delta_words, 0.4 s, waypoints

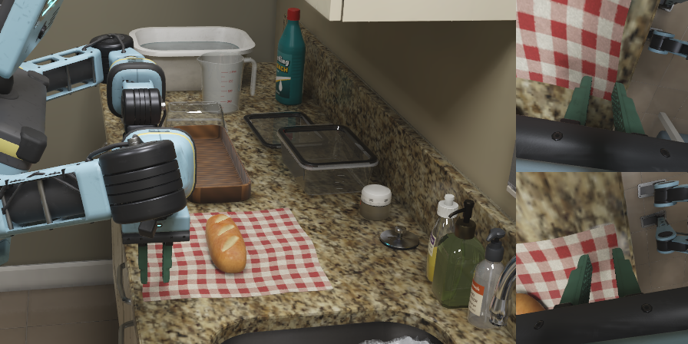R -145 753 1285, -1 100 -1, -98 -1 -20, 26. L -202 751 1550, -1 100 -1, -98 -1 -20, 26. Base. Camera 787, 2 40 92, 100 -4 0

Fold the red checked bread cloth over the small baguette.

R left 2 down 19 tipaway 0 L left 2 down 20 away 3
